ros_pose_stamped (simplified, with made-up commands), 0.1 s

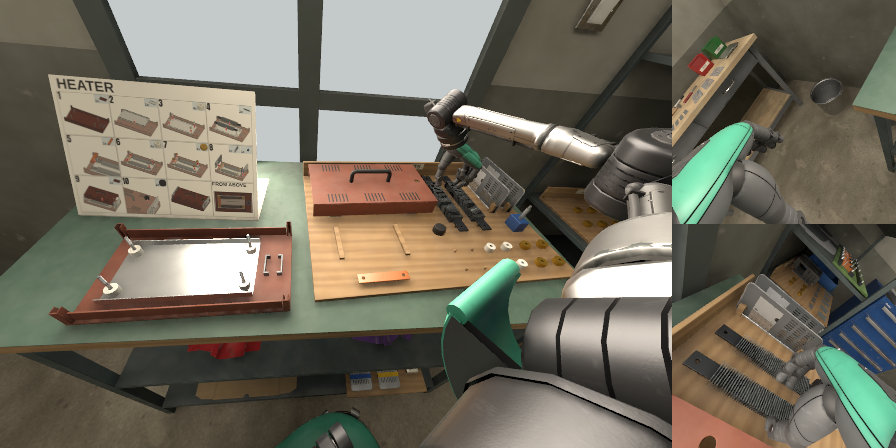R 401 -663 89, 0 1 -100, -46 -89 -1, 43, tips 15 18 124, 24 76 126, 6 76 125, -10 41 66, -22 39 60. L 377 423 167, -1 0 -100, -85 -52 1, 96, tips 15 12 123, 21 -106 124, 4 -106 125, -13 -107 122, -28 -104 102. Base. Head -35 37. Camera 140 -51 446, 55 -46 -70, -57 -82 9
right_pose: {position: {x: 0.4010, y: -0.6625, z: 0.0892}, orientation: {x: -0.971, y: 0.237, z: 0.002, w: 0.006}}
right_gripper: {position: 0.0431}
right_thumb: {thumb_x: 0.0150, thumb_y: 0.0176, thumb_z: 0.1240}
right_index: {index_x: 0.0240, index_y: 0.0755, index_z: 0.1256}
right_middle: {middle_x: 0.0059, middle_y: 0.0759, middle_z: 0.1251}
right_ring: {ring_x: -0.0099, ring_y: 0.0407, ring_z: 0.0655}
right_little: {little_x: -0.0216, little_y: 0.0388, little_z: 0.0597}
left_pose: {position: {x: 0.3770, y: 0.4235, z: 0.1667}, orientation: {x: 0.873, y: -0.488, z: -0.006, w: 0.001}}
left_gripper: {position: 0.0960}
left_thumb: {thumb_x: 0.0150, thumb_y: 0.0120, thumb_z: 0.1231}
left_index: {index_x: 0.0211, index_y: -0.1057, index_z: 0.1242}
left_middle: {middle_x: 0.0040, middle_y: -0.1062, middle_z: 0.1253}
left_ring: {ring_x: -0.0125, ring_y: -0.1069, ring_z: 0.1215}
left_little: {little_x: -0.0281, little_y: -0.1044, little_z: 0.1022}
base: {forward: 0.0000, left: 0.0000, turn_left: 0.000}
head: {pan: -0.614, tilt: 0.643}

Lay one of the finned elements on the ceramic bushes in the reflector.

right_pose: {position: {x: 0.4001, y: -0.6730, z: 0.0678}, orientation: {x: -0.974, y: 0.229, z: 0.000, w: 0.000}}
right_gripper: {position: 0.0430}
right_index: {index_x: 0.0240, index_y: 0.0758, index_z: 0.1247}
right_ring: {ring_x: -0.0100, ring_y: 0.0408, ring_z: 0.0649}
right_little: {little_x: -0.0213, little_y: 0.0388, little_z: 0.0598}
left_pose: {position: {x: 0.3775, y: 0.4238, z: 0.1662}, orientation: {x: 0.873, y: -0.488, z: -0.006, w: 0.001}}
base: {forward: 0.0001, left: 0.0001, turn_left: 0.000}
